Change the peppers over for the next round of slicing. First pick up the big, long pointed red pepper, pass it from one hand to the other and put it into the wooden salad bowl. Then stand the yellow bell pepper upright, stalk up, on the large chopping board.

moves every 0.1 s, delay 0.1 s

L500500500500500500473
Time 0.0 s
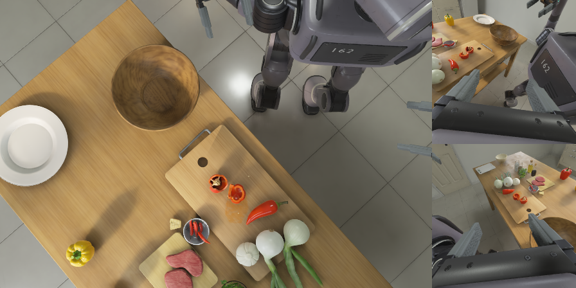C584 R509720343527555421407495464094e479754414 L614723286416549524526497597094e698753297

L497502498500499500500
L494506495500498499500
L486513490500496498500
L478521483500493498500
L470528478500490497500
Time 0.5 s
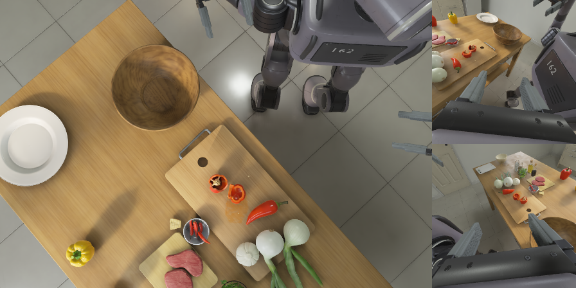C584 R509720343527555421407495464094e479754414 L610727283416550520521496598067e697753297

L466531474500488497500
L463534472499487496500
L463535472499487496500
L463535472500487496500
L464534471500487497500
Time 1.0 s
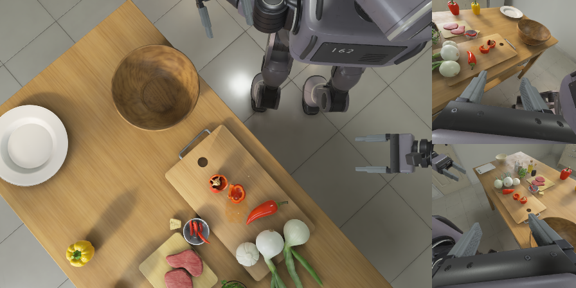C584 R509720343527555421407495464094e479754414 L591745269417556502499496600067e689757294

L464534471499486497500
L463535471499486496500
L464535472499487496500
L464535471500487496500
L464534471500487496500
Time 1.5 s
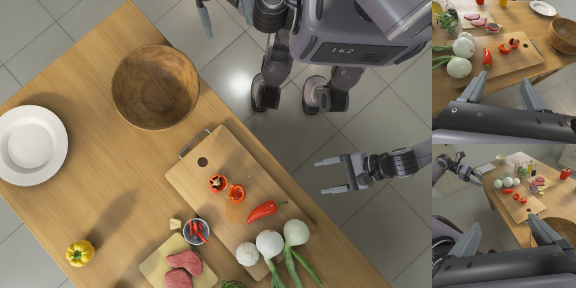C584 R509720343527555421407495465094e479754414 L572763253423562482475497597067e675760290

L464533472499487496500
L467531474499487497500
L470528476499488497500
L478521482499491498500
L486514488500494499500
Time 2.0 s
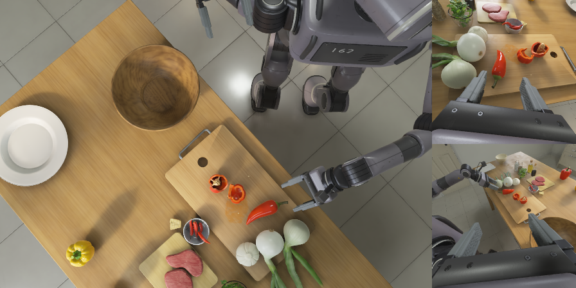C584 R509720343527555421407495465094e479754414 L554780239433566466455499589067e655760289

L493508493500497499500
hold
hold
hold
L500500499
L498504498
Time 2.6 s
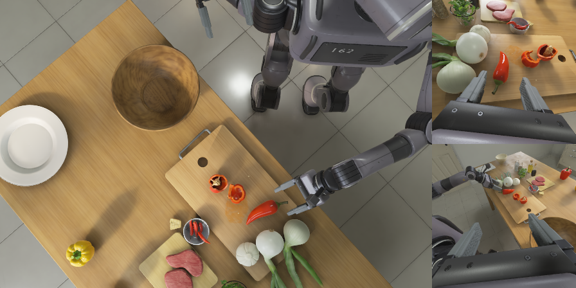C584 R509720343527555421407495464094e479754414 L551783237435567464451500587067e649760290

L494509497499500501500
L490518495499500502500
L488524491499500503500
L486528490499500503500
L487527491
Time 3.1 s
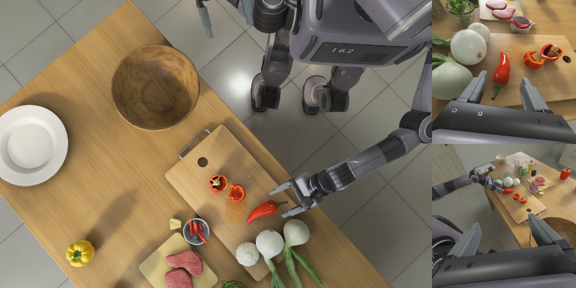C584 R509720343527555421407495464094e479754414 L547790234433565463451500587067e645763292

L489522493499499501500
L492516495
L495511497
L497506498
L499502499
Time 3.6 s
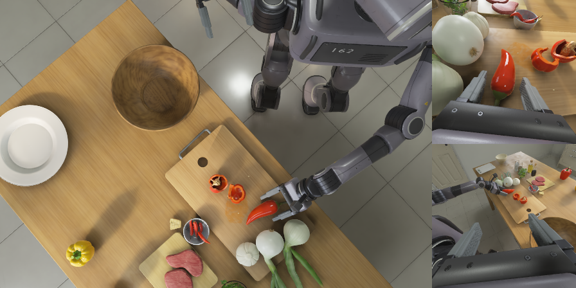C584 R509720343527555421407495464094e479754414 L542801231432563462451500587067e637766295

hold
L500500500500500500493
hold
hold
hold
L500500500500500500493
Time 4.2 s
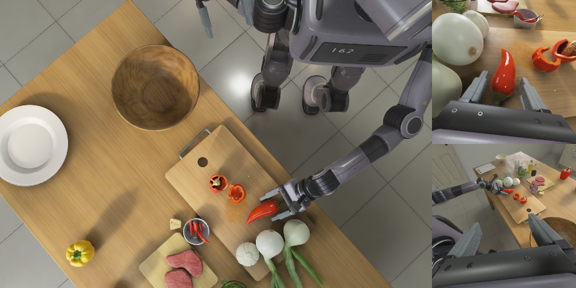C584 R509720343527555421407495464094e479754414 L542801230432563462451500587060e636766295

L500500500500500500493
L500500500500500500493
L500500500500500500493
L500500500500500500493
L500500500500500500493
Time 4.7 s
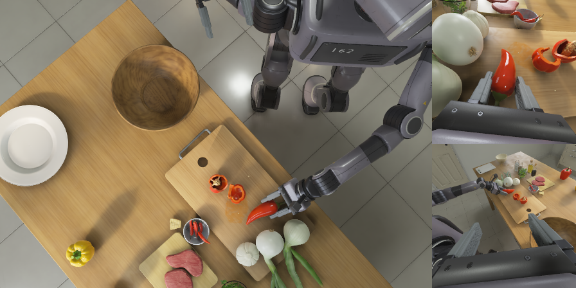C584 R509720343527555421407495464094e479754414 L542801230432563462451500587044e636766295

hold
hold
L500500500500500500493
hold
hold
R501501494500498500481 L500496501
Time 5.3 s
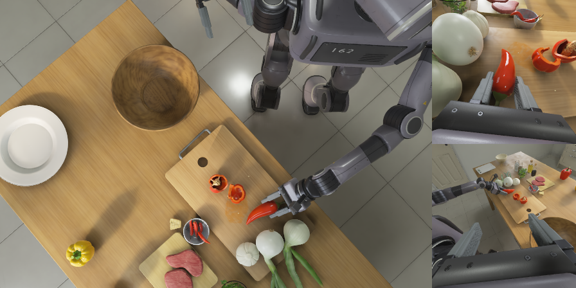C584 R509720343527555421407495464094e479754414 L542801230432563462451500587042e636766295

R502503485500495500500 L501490502
R504505472499492499500 L503482502499502502500
R507508461499488499500 L504477503498504503500
R508509452499485499500 L505472503497508506500
R508510448499484499500 L504470502496511508500
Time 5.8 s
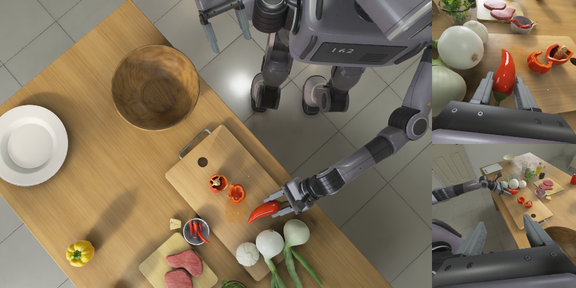C584 R511722332537555425412496453075e475753408 L543794231430561463453500588042e640765294

R509510445498483498500 L505470501495514510500
R509511445498483498500 L505471502494515510500
R508511446498484499500 L505472502494515510500
R508510447499484499500 L505472502494515511500
R508510446499483499500 L505472502494515511500
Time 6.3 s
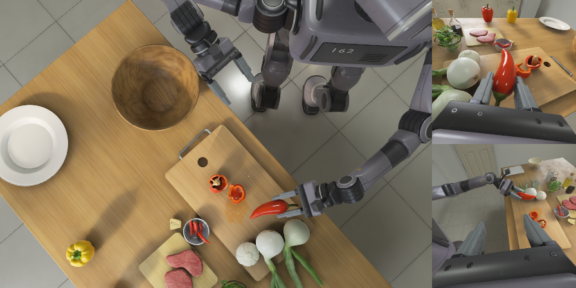C584 R516727304560552439430497428075e465745389 L546778233414545477476503597042e647766292

R508511446498484498500 L505473502494515511500
R508511447498484498500 L505471503494515511500
R507511448499484498500 L506472503494515510500
R507511447499483499500 L506474502494514509500
R507511447498483499500e514497436 L505478502495511508500
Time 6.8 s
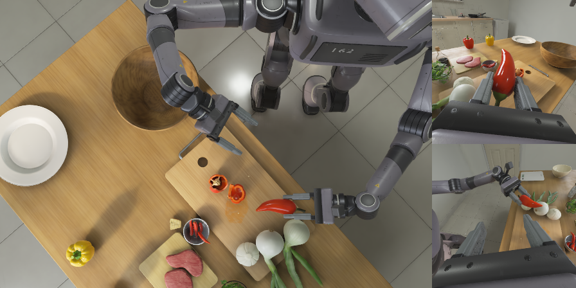C584 R521732276578549460456497410075e463740359 L549763234403524499502512599042e644763292

R507510448498484498500e521496436 L503484502497508506500
R507510449499484498500e529496435 L502490502498505504500
R506510455499486499500 L501496500
R506509462499488499500 L501498500499501500500
R504506471499491499500
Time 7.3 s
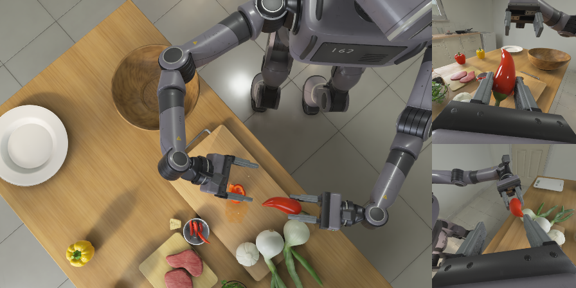C584 R525737248588546485485495401075e476739324 L551755234402515511513519597042e639755292

R503504479500493500500
R501502489500496500500
R501500496
hold
L499500500
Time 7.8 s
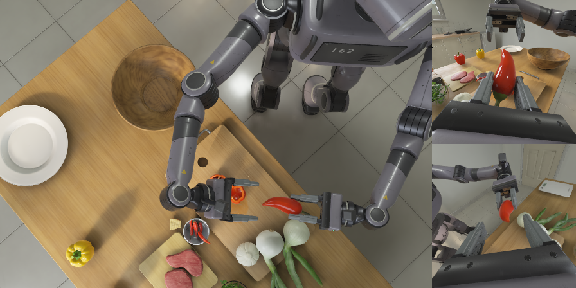C584 R526739239589545494496495400075e490736310 L551755235402515511514519597042e639754292

hold
R500500500500500500493
R502503500500500499500
R506506499501499498500
R512510498501499497500
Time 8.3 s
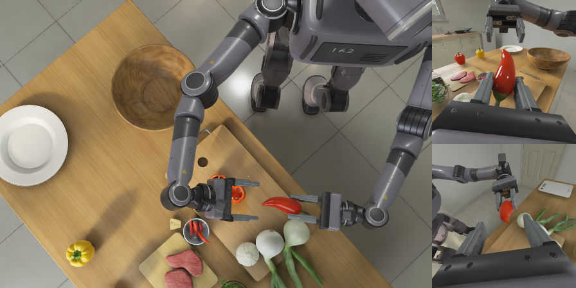C584 R527740239590544494496495400075e489736310 L551755235402515511514519597042e639754292

R519515498501499495493
R522516498501499495500
R521513498501499497496
R518509499500499498500
R511505500
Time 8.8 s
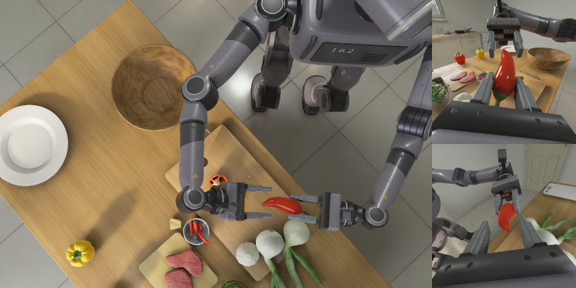C584 R537747238592538497498497400058e490743309 L551755235402515511514519597042e639754292

R504503500
hold
hold
R500500500500500500493
hold
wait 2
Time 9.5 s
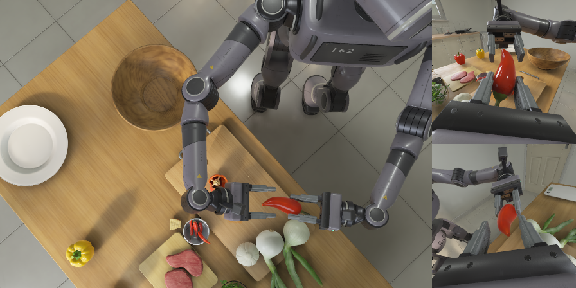C584 R539748238593537497499497400058e490744309 L551755235402515511514519597042e639754292

R500500500500500500493
R500499500500500500493
R500499500500500500493
R500500500500500500493
R500500500500500500493
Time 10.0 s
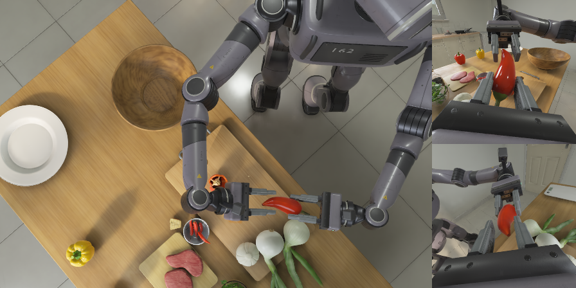C584 R539748238593537497499497400037e490744309 L551755235402515511514519597042e639754292

R500500500500500500493
R500500500500500500493
R500500500500500500493
R500500500500500500493
hold
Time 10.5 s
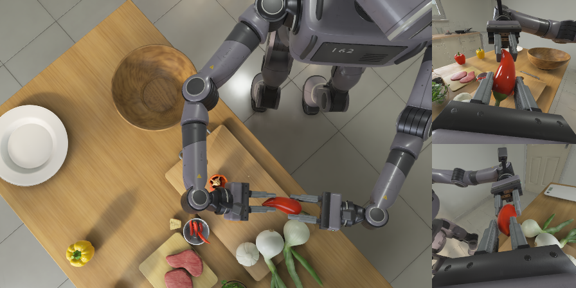C584 R539748238593537497498497400025e490744309 L551755234402515511514519597042e639754292

R500500501500500500493
R500500501500500500504
R500500500
hold
hold
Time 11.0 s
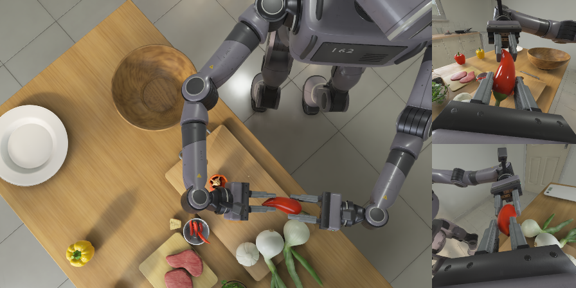C584 R539748238593537497498497400025e489744310 L551755234402515511514519597042e639754292

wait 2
L500500500500500500530
hold
L504499500
L510498499
L521497498
L530496499501499499500
L538494503502497497500
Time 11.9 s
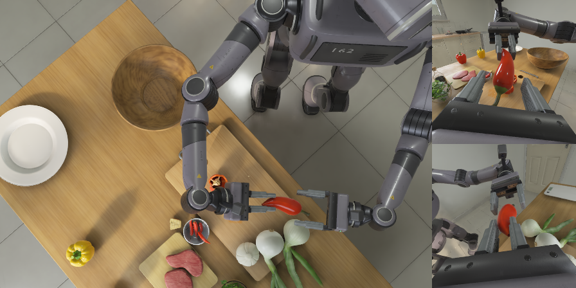C584 R539748238593537497498497400025e490744309 L557754234402515511513519597072e643757291

L544493507503496495500
L547493512505495493500e549518502
L549493517506494491500
L549493519506493491500
L549493519506493491500
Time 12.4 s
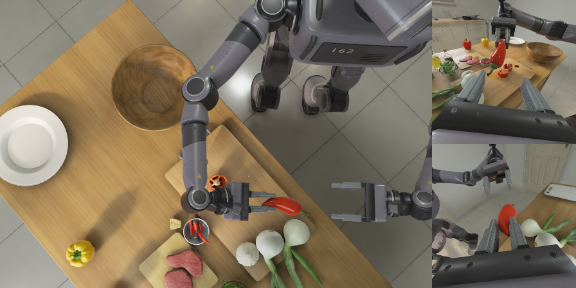C584 R539748238593537497498497400025e490744309 L581751240404527502505510599072e669767291

L544494518506494491500
L537495515505495492500
L526496510504497495500
L517497506503499497500
L507498503501500498500
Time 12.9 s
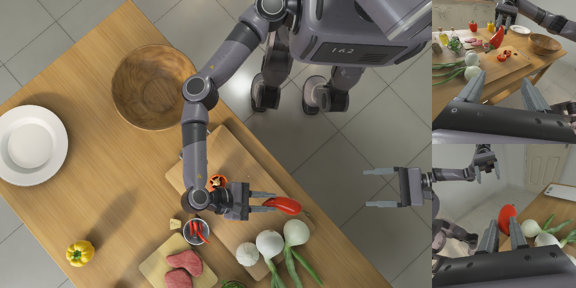C584 R539748238593537497498497400025e490744309 L601749248408540496496500600072e690766296

hold
L500500500500500500500
L500500500
hold
R498500497500502500500
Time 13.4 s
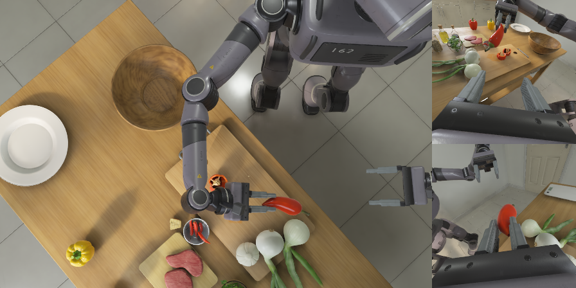C584 R539748238593537497498497400025e490744309 L602748249409541496496500600072e692765297

R496500492499505499500
R493501484498509498500
R490502477498512498500
R486502472498515497500
R484502469497518497500
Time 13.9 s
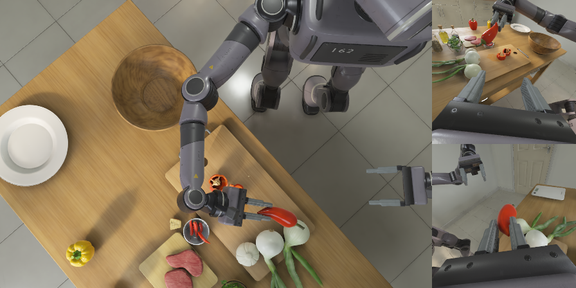C584 R536748230592535483484495401025e489745310 L602748249409541496496500600072e692765297

R481502468497519497500
R479501468497519497500
R477501469497519497500
R475501471497518497500
R471501472497519496500
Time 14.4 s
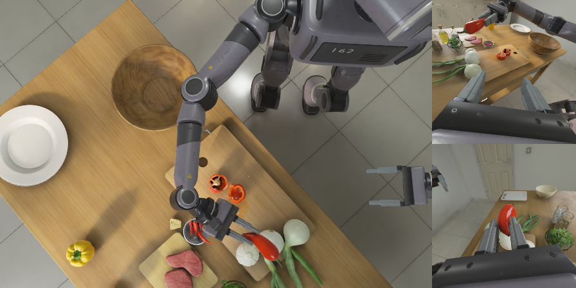C584 R525749213582528450451492413025e489747310 L602748249409541496496500600072e691765297

R471501474497519496500
R468501476497518497500
R467501477497518497500
R465501478497519497500
R463501480496519497500
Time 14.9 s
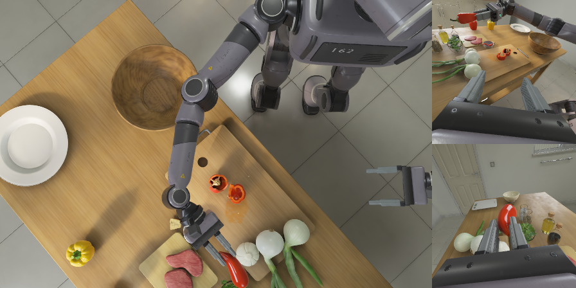C584 R508750198562519424424492436025e489749310 L602748249409541496496500600072e691765297

R462501483496518497500
R461501484497518497500
R459501486497519497500
R458501489497519497500
R458503492497519497500
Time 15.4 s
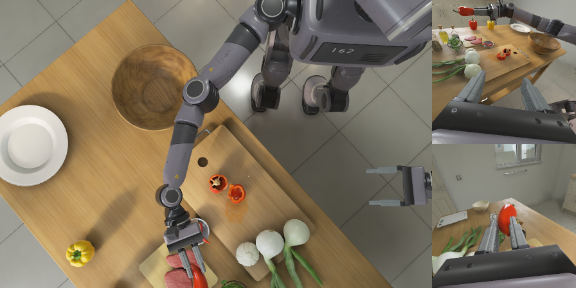C584 R487750189533511406406494466025e490750310 L602748249409541496496500600072e691765297

R458503493497518497500
R462502495497516497500
R466501497498514497500
R476501499499510498500
R485501499499507499500
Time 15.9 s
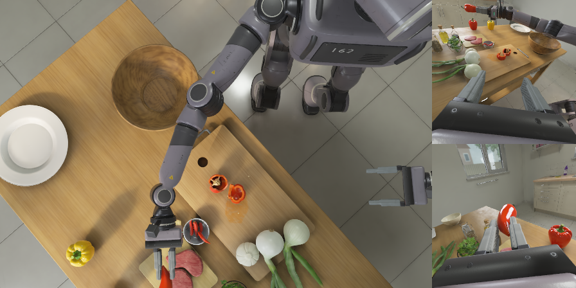C584 R467751186505506400400500495025e493751308 L602748249409541496496500600072e691765297

R494501499
hold
hold
hold
R496497501498502499500
R490493501496505496500
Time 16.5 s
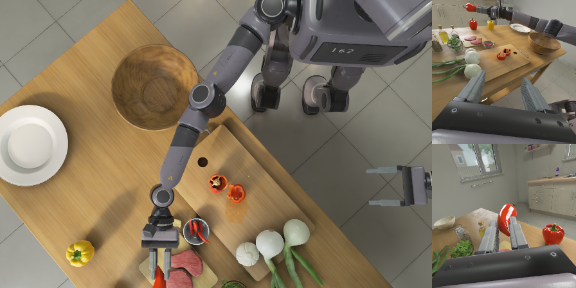C584 R464751186500505400400500500025e494750306 L602748249409541496496500600072e691765297

R483488502493508494500
R479484502490511494500
R476483504488513494500
R474484506488514495500
R474487509490514495500
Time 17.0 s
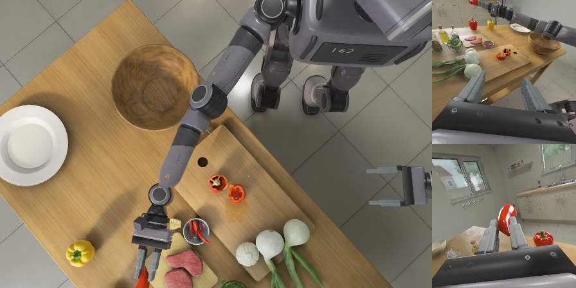C584 R454744187482490402402513517025e495752306 L602748249409541496496500600072e691765297

R475489510491513495500
R477493510492512494500
R479498510493512492500
R480503511495511492500
R481506510498510493500
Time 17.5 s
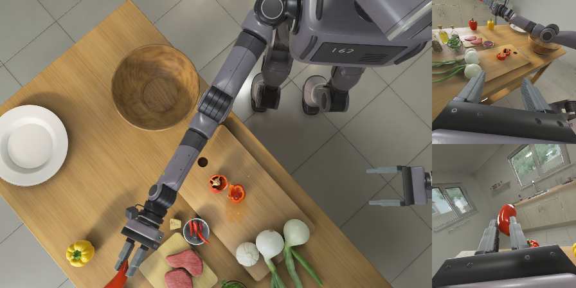C584 R440740192457479412411529536025e499755304 L602748249409541496496500600072e691765297

R482508509500509493500
R486510508501508492500
R488515507503507492500
R489519506505506492500
R493521504507505492500
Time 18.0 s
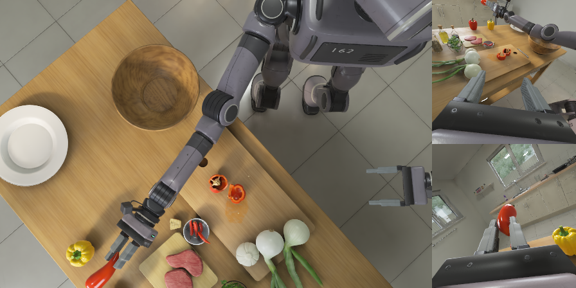C584 R432746197442489419423539550025e503755302 L602748249409541496496500600072e691765297

R495523504509504493500e507493496
R497522503509503493500e504490497
R499523503509502493500e502492497
R498521505509502495500e502497498
R497517505508502497500e499499501
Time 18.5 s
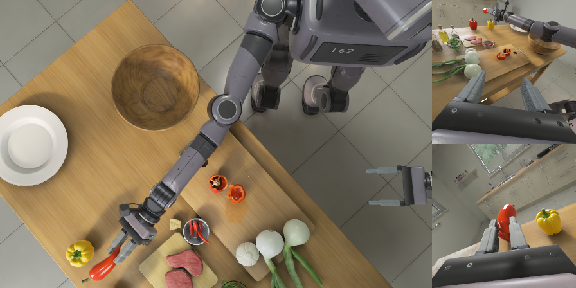C584 R429759199437510423431540561025e506751300 L602748249409541496496500600072e691765297

R497512504506502498500e497501502
R498506503
hold
R501499500500500500500
hold
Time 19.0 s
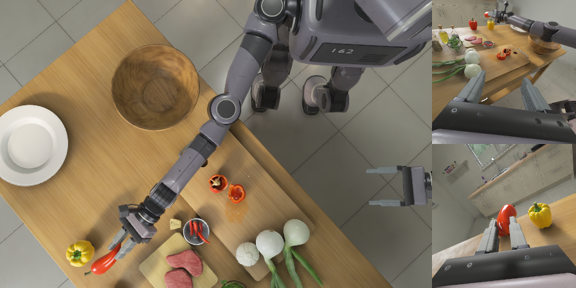C584 R428763200436517425434537565025e506751300 L602748249409541496496500600072e691765297

hold
R500501500 L500501500
R500505500e499505501 L500505500e500506501
R499512500e499512501 L500512500e500513501
R499519500e499520500 L500520500e500520500
R500524500e500525500 L500525499e500524500
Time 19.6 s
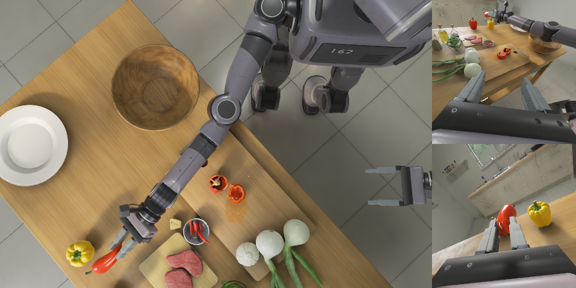C584 R428766200436517425434537565025e506754300 L602751249409541496496500600072e691768297

R500528500e499526501 L500528500e501526502
R500527500e499524501 L500526500e501525502
R500524500e499523501 L500525500e500524501
R500520500e500520500 L500520500e500521500
R500520500e500520500 L500520500e500520500
